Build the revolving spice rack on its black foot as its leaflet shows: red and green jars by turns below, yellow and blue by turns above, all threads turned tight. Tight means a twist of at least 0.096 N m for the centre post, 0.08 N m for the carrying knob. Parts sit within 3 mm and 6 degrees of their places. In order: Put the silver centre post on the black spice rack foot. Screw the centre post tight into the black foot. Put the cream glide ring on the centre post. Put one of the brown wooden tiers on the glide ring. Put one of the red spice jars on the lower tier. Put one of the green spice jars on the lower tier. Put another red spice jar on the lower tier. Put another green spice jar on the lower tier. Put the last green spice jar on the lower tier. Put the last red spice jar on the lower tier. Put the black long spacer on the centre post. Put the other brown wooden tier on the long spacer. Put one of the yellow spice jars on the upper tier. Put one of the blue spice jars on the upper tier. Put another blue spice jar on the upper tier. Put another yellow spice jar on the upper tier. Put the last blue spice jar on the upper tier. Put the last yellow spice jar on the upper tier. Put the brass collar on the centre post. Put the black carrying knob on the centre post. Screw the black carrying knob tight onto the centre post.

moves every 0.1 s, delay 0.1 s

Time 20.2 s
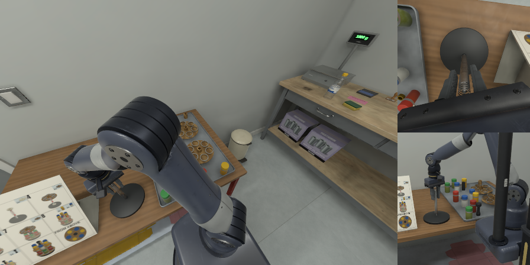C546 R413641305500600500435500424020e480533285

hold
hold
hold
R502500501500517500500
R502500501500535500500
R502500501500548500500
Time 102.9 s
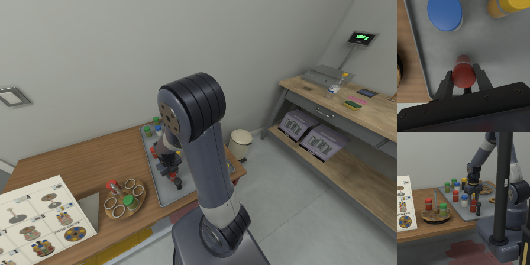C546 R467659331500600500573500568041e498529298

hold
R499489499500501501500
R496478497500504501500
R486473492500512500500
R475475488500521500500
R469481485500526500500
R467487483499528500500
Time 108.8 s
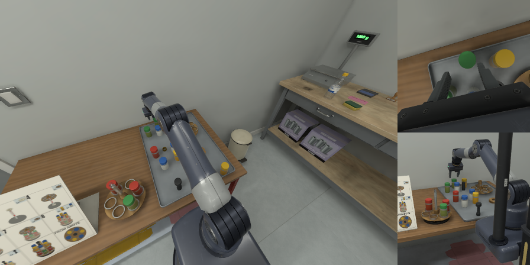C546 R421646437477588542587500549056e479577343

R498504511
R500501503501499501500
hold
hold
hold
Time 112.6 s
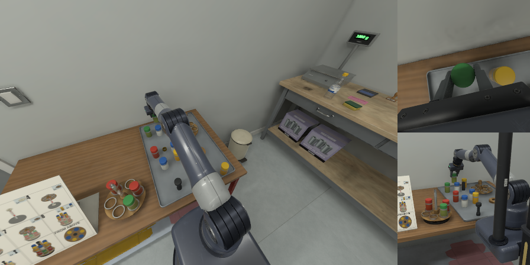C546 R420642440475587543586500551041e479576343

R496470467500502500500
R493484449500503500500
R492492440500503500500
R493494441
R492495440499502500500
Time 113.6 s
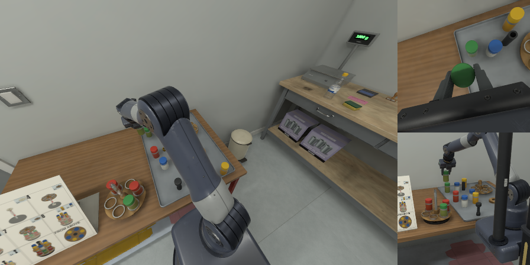C546 R412628389478586546590500544041e482541310

R493495442500503500500
R492495441500502500500
R492494441499502500500
R492494441499503500500
R492495441500503501500
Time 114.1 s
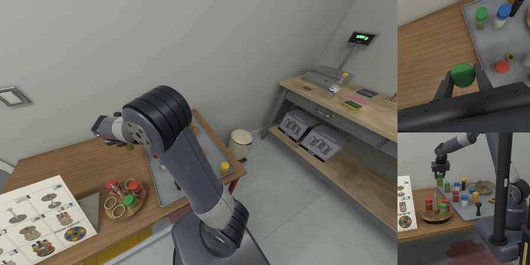C546 R407625354481586546592500539041e484532291

R493495442500502500500
R493495441499502500500
R492494441499503500500
R492495442500503500500
R492496443500502500500
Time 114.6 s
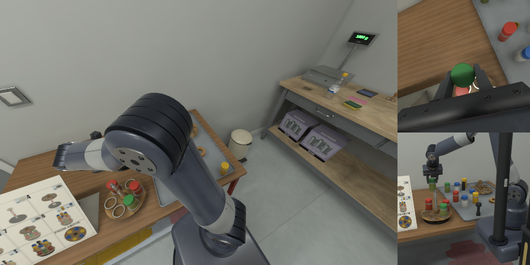C546 R403623322483586547594500534041e485530279

R493503448499502500500
R494512457499502500500
R496523471
R499531487
R500535496
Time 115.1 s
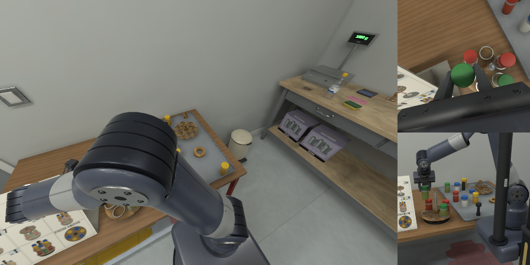C546 R399628300484586548595500531041e481532272

R500534499
R501530499
R501525500
R501514500
hold
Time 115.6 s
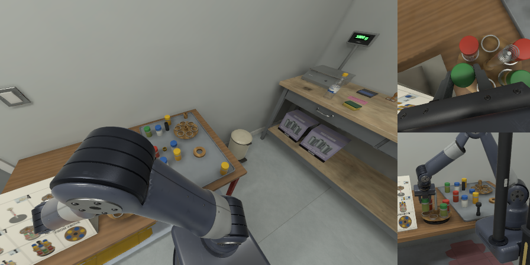C546 R399646299484586548595500532041e471538272

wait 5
R501499501
hold
hold
hold
R501500500
R501502500
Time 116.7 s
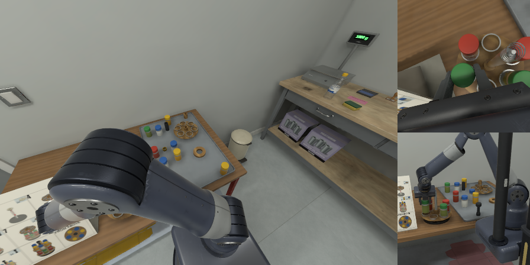C546 R399646299484586548595500532041e471538272

R502504500
R502504500
R501504500
R501504500
R501504500
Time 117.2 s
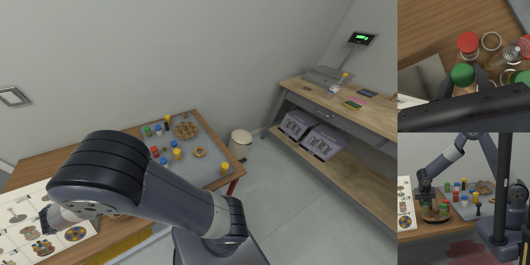C546 R399649299484586548595500532041e470539272

R501504500
R501504500
R501504500
hold
R501500500
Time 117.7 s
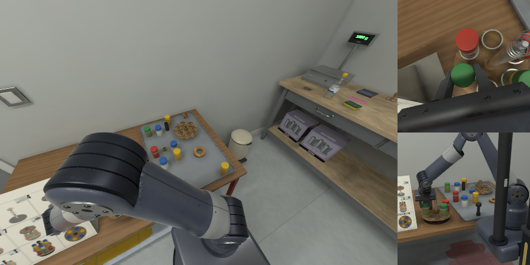C546 R400651299484586548595500532041e468540272

R501500500500501500510
R500500501500501500509
R500499500
R501499500
hold
hold
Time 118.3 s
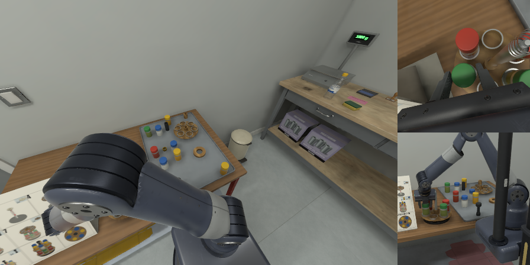C546 R399651299485586548595500531050e468540272

R501486501
R501473501
R502462501
R501458501
R501455503500499500500
R502457509500498500500
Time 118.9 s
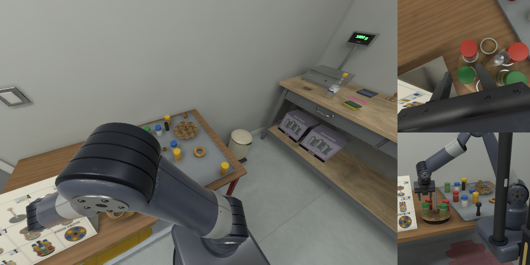C546 R399634299484586548595500531050e479533272

R504471525500497500500
R504487542499494500500
R505501553499492499500
R507508557499492499500
R507511557499492500500
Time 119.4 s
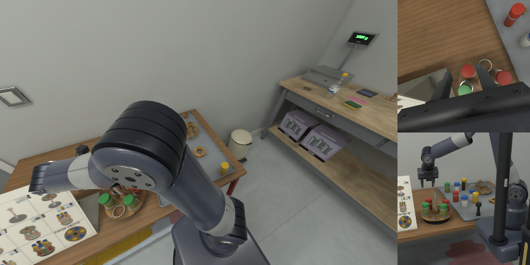C546 R401625319480587544591500541050e484531281

R507512558499491500500
R506512558499491500500
R506511557500492500506
R507511557500492499500
R507511557499491499500
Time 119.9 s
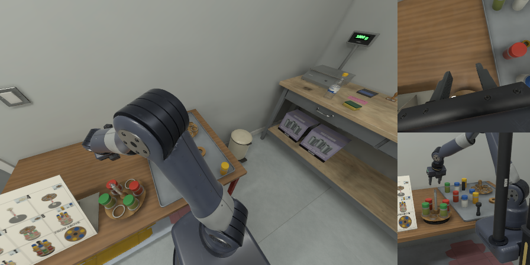C546 R404632350474588539584500555056e482535295

R507511558499491499500
R507511558500491500500
R507512558500491500500
R507511558499491499500
R507511557499491499500
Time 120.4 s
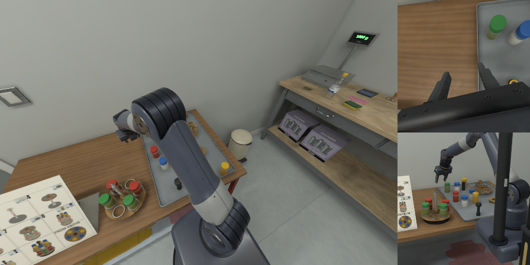C546 R407639382470590532573500568056e479545315

R507511556500492499500
R507511554500492499500
R506510549500493500500
R505511537500495500500
R504511521500497500500
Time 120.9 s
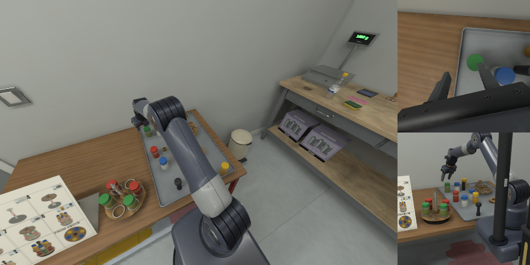C546 R410645410467591526563501578056e477563333

R502507509
hold
hold
hold
hold
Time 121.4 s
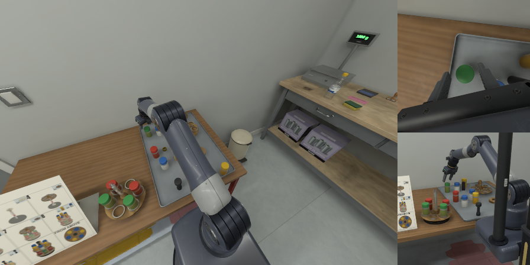C546 R410648414466591526561500579056e477565335

hold
R501499498
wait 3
R501506500501499500500
R501514499
R501519499500499500500
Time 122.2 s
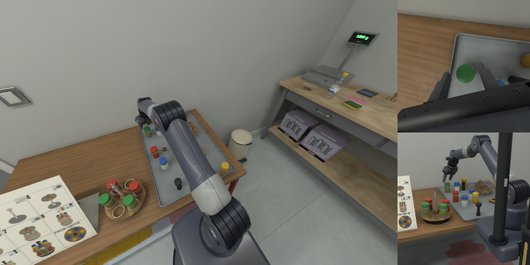C546 R410650414466591526561500580056e477566335

R501519499
R501515499
R501510499
R501505499
hold
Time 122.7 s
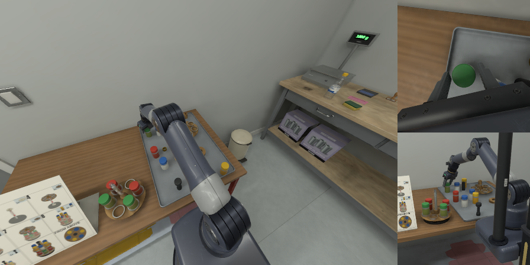C546 R410659414466591526560500580056e476569337

hold
R501499500500500500480
hold
hold
hold
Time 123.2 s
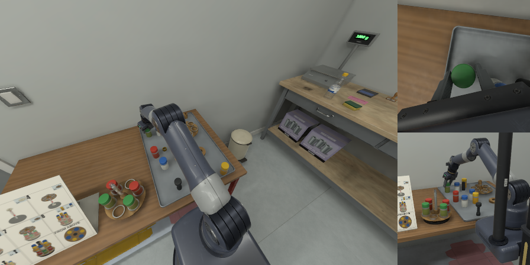C546 R410659414466591526560500580042e476569337

hold
hold
R501499499500500500491
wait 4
R501487498
R501475495500499500500
R502469485500496500500
R502471473500494500500
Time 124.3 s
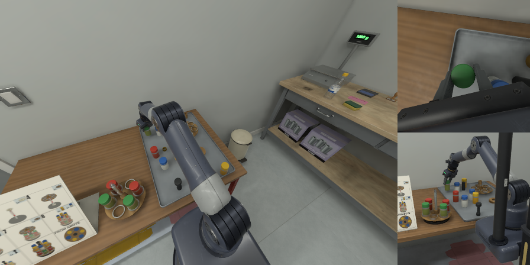C546 R410651411466591525558500581041e477564334

R501476460500491500500
R501483450500488500500
R502490443500487500500
R503495442499487500500
R502497440499486500500
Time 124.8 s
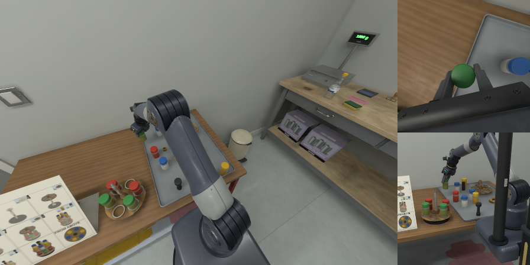C546 R411643385461591517540499592041e482547319

R502497440500486500500
R502497440500486500500
R502497440499487500500
R502498441499487500500
R503498442499486500500
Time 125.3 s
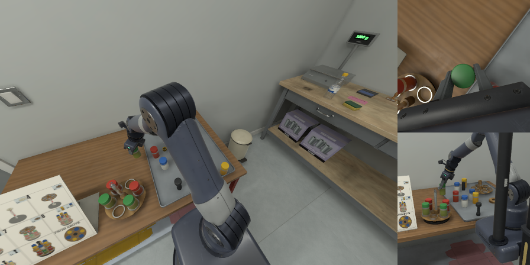C546 R412642353458591507516500599041e486536305

R503498441500486500500
R502499444500487500500
R502501449499488500500
R502503459499490500500
R502508471499493500500
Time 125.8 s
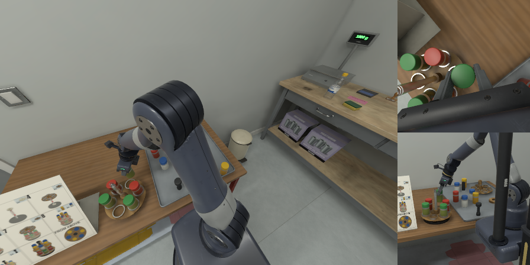C546 R413643325458591497493500600041e489531293

R501511482500496500500
R501508491
R501502497
hold
hold
hold
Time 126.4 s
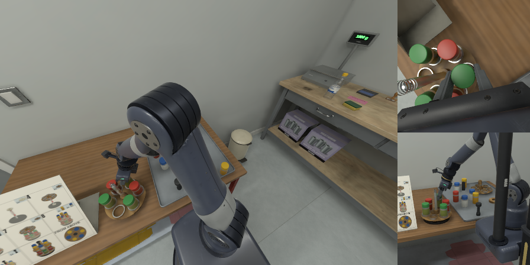C546 R413646320458591496490500599041e488531293

R501499501
hold
R501499501
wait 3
R501501500
R501503500
R502504500
R502504500
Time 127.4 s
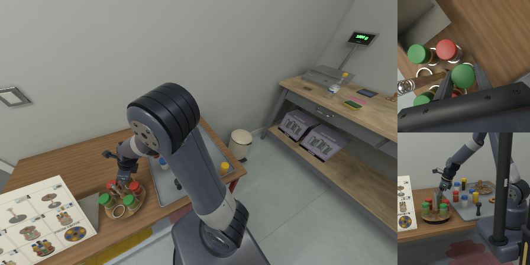C546 R413647320458591496490500599041e487532293

R501504500
R501504499
R501503499
R501503500
R501504500
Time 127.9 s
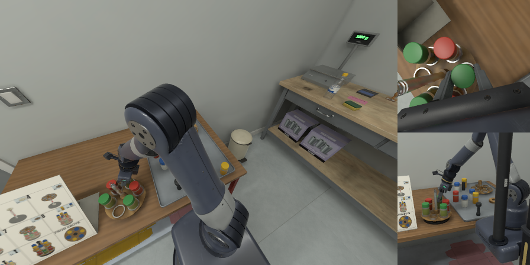C546 R413650320458591496490500599041e485533294

R501505500
R501503500
hold
R502499500500500501510
R502499500500500501509
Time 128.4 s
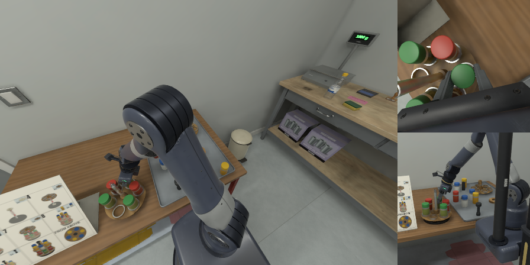C546 R413652320458591496490500599041e485533295

hold
hold
hold
hold
R501488500
R501477502
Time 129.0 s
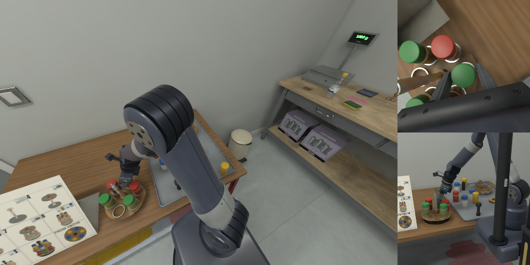C546 R413650320457590496490500599050e486532294

R505472510500505499500
R510474521500512498500
R515483535500519498500
R519494546499524498500
R521503551499527498500
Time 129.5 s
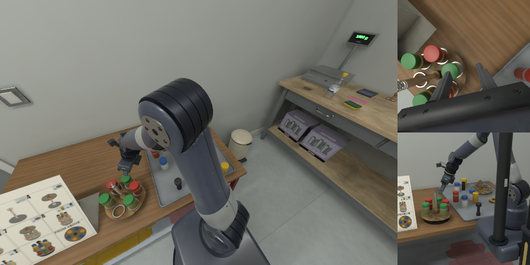C546 R418640334460592506516500599050e493529294

R522507553500528498500
R523509553500529498500
R523509552499528498500
R520509545499525498500
R518509538499521498506
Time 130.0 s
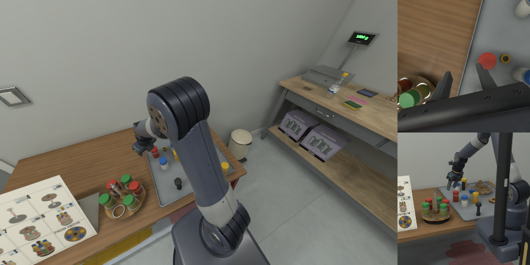C546 R430644361471593522562501579050e491533303

R513510528500515499500
R509510519500510499500
R504506508500505499500
R502502502
hold
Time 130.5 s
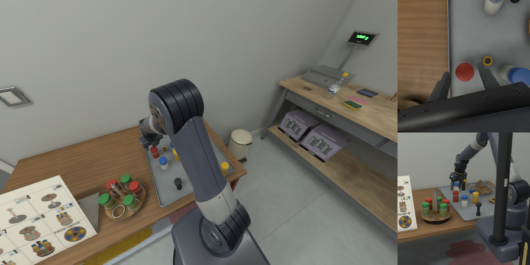C546 R434648370477594525574500567056e490536309

hold
hold
hold
R501499499
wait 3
R501507500
R500515500
R500519500
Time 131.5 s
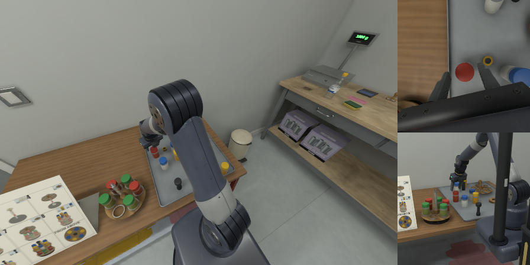C546 R433651370477594525574500567056e488538310

R501518499
R502515499
R501511499
hold
R501501500
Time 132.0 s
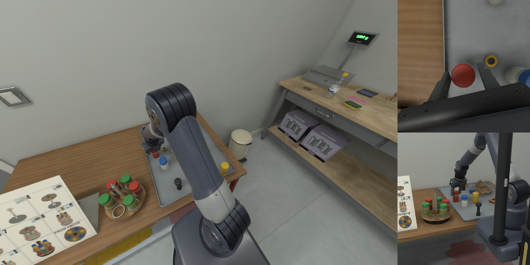C546 R433659370477594525574500567056e485541313

hold
R501499500500500500480
hold
hold
hold
hold
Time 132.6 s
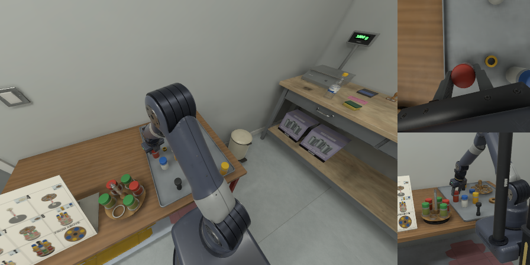C546 R433659370477594525574500567041e485541313

R501500499500501500491
hold
hold
R501487499
R501474499
